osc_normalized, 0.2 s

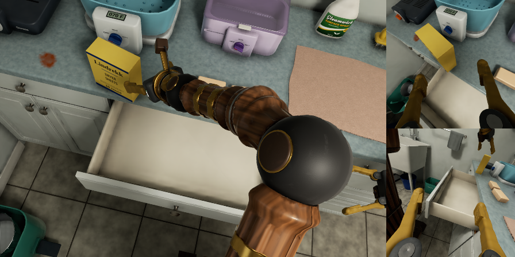R 450 -106 960, -15 96 -23, 99 15 1, 100. L 579 435 1052, 53 49 -69, 71 -70 5, 100. Camera 164 307 1686, 43 0 -90, 21 -97 10

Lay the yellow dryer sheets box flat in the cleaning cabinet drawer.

[0.000, 0.000, 0.000, 0.000, 0.000, 0.000, -1.00, 0.084, 0.030, 0.000, 0.041, 0.002, 0.213, -1.00]
